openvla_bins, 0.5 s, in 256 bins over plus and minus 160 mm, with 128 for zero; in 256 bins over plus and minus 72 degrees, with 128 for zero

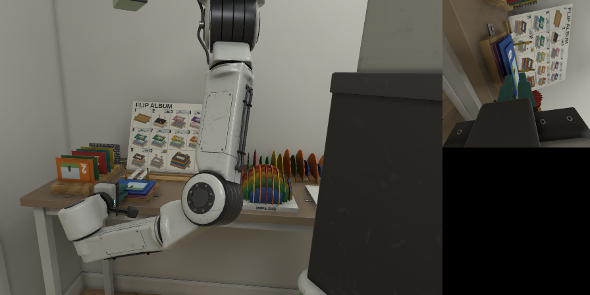R -309 133 843, 6 -13 99, 4 -99 -13, 12. Base. Camera 372, 4 -97 -25

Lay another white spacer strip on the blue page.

119 107 132 126 125 145 70 128 128 128
